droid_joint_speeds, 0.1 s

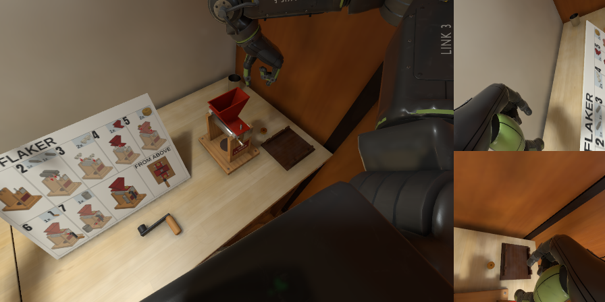R joints 120 46 -123 98 -84 108 -26, 449 -339 1069, 2 7 -100, -37 -93 -7, 26, tips 15 18 124, 15 75 125, 6 44 74, -10 40 66, -21 39 59. L joints 100 54 -86 78 104 -68 -19, 579 282 1130, 1 1 -100, -74 68 0, 25, tips 15 -19 125, 15 -74 125, 7 -43 74, -10 -41 66, -21 -39 60. Torso joints 461. Base. Head -29 56. Camera 86 -34 1418, 49 -27 -83, -49 -87 0

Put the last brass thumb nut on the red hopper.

[-0.22, -0.07, -0.03, -0.37, 0.22, 0.04, 0.51, 0.73, 0.000, 0.000, 0.000, 0.000, 0.000, 0.000, 0.000, 0.000, 0.000, 0.000, 0.000, 0.000, 0.000, 0.000, 0.000, 0.00, 0.00, 0.00, 0.00, 0.00, 0.00, 0.00, 0.75, 0.000, 0.000, 0.000, 0.000, 0.000, 0.000, 0.000, 0.000, 0.000, 0.000, 0.000, 0.000, 0.000, 0.000, 0.000, 0.000, 0.000, 0.000, 0.00, 0.00, 0.00]
